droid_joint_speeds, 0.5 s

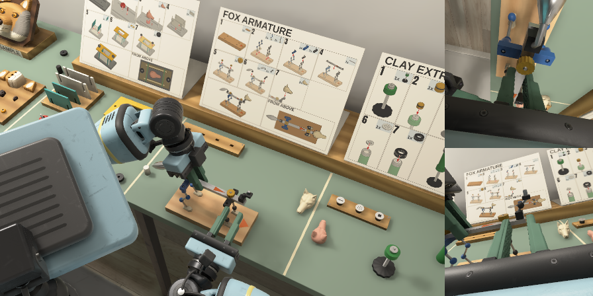R joints 97 29 -105 124 -41 -101 -82, 524 -84 132, 98 1 17, 1 -100 0, 24. L joints 103 17 -58 82 79 -96 -31, 573 32 127, 1 -34 -94, 100 1 0, 13. Torso joints 361. Base. Camera 62 -343 991, 56 34 -76, 49 -87 -3

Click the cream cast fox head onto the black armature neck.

[0.25, 0.19, 0.50, 0.16, 1.01, 0.24, -0.22, 0.47, 0.00, 0.00, 0.00, 0.00, 0.00, 0.00, 0.00, 0.91, 0.000, 0.000, 0.000, 0.000]
